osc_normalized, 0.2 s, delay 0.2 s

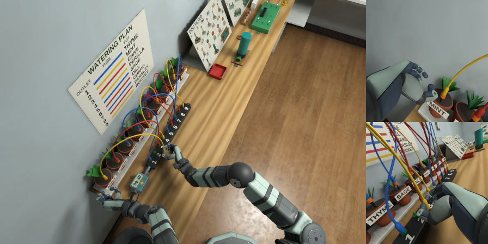R 717 -127 74, 83 47 -31, 49 -87 -1, 2, tips 16 28 91, 17 47 91, 6 37 53, -9 36 47. L 719 178 181, 90 -24 -37, -30 -95 -11, 11, tips 14 -23 90, 14 -56 92, 5 -37 59, -8 -34 54. Base. Camera 339 104 1151, 34 -34 -88, -71 -70 -1

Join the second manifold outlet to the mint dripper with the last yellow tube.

[0.000, 0.000, 0.000, 0.000, 0.000, 0.000, 1.00, 0.000, 0.000, 0.000, 0.000, 0.000, 0.000, 0.000, 0.000, 0.000, 0.000, 0.000, 0.000, -0.038, 0.014, 0.028, 0.000, 0.000, 0.000, 0.73, 0.000, 0.000, 0.000, 0.000, 0.000, 0.000, 0.000, 0.000, 0.000, 0.000, 0.000, 0.006, 0.000, 0.000, 0.000]
